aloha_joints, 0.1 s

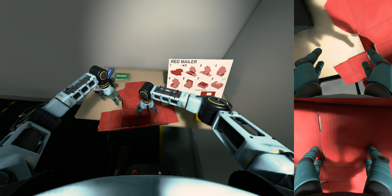R joints 64 9 -86 72 65 -81 -37, 479 2 14, 1 0 -100, -18 98 0, 112, tips 19 -66 131, 19 66 131, -19 67 131, -19 -66 131. L joints 53 37 -55 78 60 -94 98, 543 253 72, 0 0 -100, -38 -92 -1, 106, tips 19 64 129, 19 -58 131, -19 -58 131, -19 59 131. Torso joints 724. Base. Head 0 52. Camera 127 1 617, 61 0 -79, 0 -100 0
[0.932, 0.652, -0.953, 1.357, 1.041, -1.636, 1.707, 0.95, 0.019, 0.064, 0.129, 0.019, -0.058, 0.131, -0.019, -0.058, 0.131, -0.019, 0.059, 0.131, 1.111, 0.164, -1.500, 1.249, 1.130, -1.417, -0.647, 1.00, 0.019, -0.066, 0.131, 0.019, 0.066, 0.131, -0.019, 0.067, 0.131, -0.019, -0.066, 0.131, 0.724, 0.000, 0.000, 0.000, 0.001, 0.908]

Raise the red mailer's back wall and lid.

[0.938, 0.631, -0.956, 1.347, 1.036, -1.638, 1.715, 0.92, 0.019, 0.060, 0.130, 0.019, -0.058, 0.131, -0.019, -0.058, 0.131, -0.019, 0.058, 0.131, 1.102, 0.156, -1.507, 1.232, 1.127, -1.407, -0.657, 0.90, 0.019, -0.063, 0.133, 0.019, 0.064, 0.131, -0.019, 0.066, 0.132, -0.019, -0.061, 0.132, 0.723, 0.000, 0.000, 0.000, 0.000, 0.908]
